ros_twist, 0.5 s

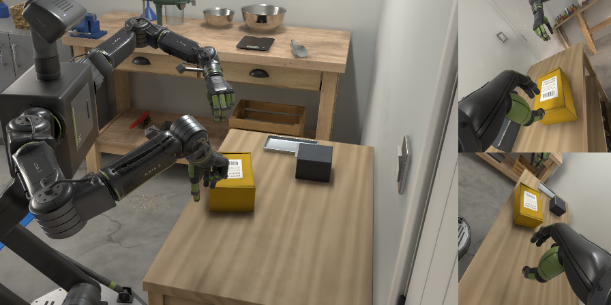R 457 -235 193, -1 0 -100, 36 93 0, 53, tips 15 13 124, 24 81 126, 7 81 126, -10 40 66, -21 39 60. L 462 206 185, 13 -36 -93, -30 87 -38, 30, tips 15 -24 125, 24 -69 125, 6 -69 125, -10 -40 66, -22 -39 60. Base. Camera 552 -1324 871, -3 88 -47, 100 5 3

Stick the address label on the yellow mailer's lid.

right_twist: {linear: {x: 0.039, y: 0.142, z: -0.029}, angular: {x: -0.14, y: 0.08, z: 0.19}}
right_gripper: {position: 0.053}
right_thumb: {thumb_x: 0.000, thumb_y: 0.000, thumb_z: 0.000}
right_index: {index_x: 0.000, index_y: 0.000, index_z: 0.000}
right_middle: {middle_x: 0.000, middle_y: 0.000, middle_z: 0.000}
right_ring: {ring_x: 0.000, ring_y: 0.000, ring_z: 0.000}
right_little: {little_x: 0.000, little_y: 0.000, little_z: 0.000}
left_twist: {linear: {x: 0.034, y: 0.045, z: -0.064}, angular: {x: -0.28, y: -0.07, z: -0.15}}
left_gripper: {position: 0.020}
left_thumb: {thumb_x: 0.000, thumb_y: -0.013, thumb_z: 0.001}
left_index: {index_x: 0.000, index_y: 0.006, index_z: 0.000}
left_middle: {middle_x: 0.000, middle_y: 0.008, middle_z: 0.000}
left_ring: {ring_x: 0.000, ring_y: 0.000, ring_z: 0.000}
left_little: {little_x: 0.000, little_y: 0.000, little_z: 0.000}
cmd_vel: {linear: {x: 0.000, y: 0.000}, angular: {z: 0.000}}
